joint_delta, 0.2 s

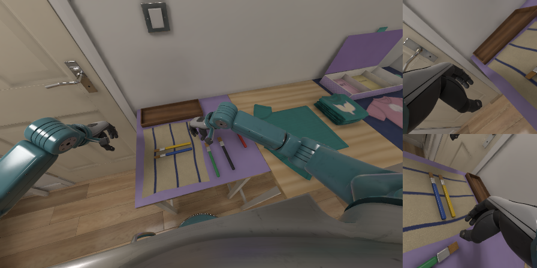R joints 42 30 -52 106 35 -68 18, 486 -87 56, 0 -1 -100, 80 60 -1, 24, tips 15 27 125, 21 66 125, 4 66 125. L joints 37 49 -37 118 33 -78 44, 499 261 113, 0 0 -100, -100 2 0, 44, tips 15 -18 124, 21 -77 125, 4 -77 125. Torso joints 304. Base. Camera 140 -17 569, 56 -13 -82, -23 -97 0

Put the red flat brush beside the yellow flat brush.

R523601507462720582252500t500500500i500500500m500500500 L500500500500500499500501t500500500i500500500m500500500 B500500500
